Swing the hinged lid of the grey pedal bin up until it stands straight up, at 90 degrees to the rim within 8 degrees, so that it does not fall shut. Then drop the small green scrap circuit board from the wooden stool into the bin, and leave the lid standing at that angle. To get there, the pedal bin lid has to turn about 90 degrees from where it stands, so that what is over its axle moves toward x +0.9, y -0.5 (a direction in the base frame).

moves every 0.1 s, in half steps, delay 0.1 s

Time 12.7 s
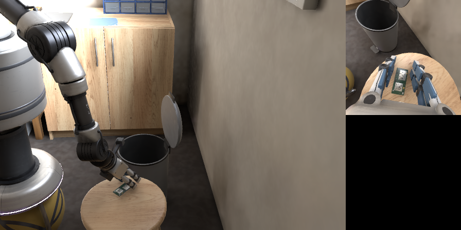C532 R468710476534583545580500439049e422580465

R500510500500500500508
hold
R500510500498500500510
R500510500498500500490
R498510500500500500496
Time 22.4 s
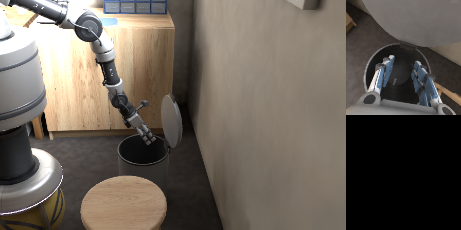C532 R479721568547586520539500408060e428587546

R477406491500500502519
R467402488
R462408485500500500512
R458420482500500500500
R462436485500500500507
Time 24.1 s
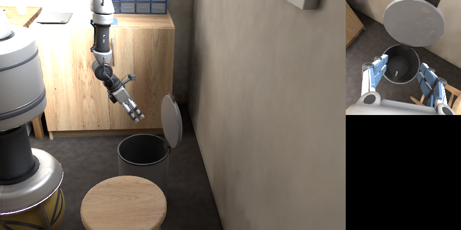C532 R466691563546586520540500408090e434554549

done
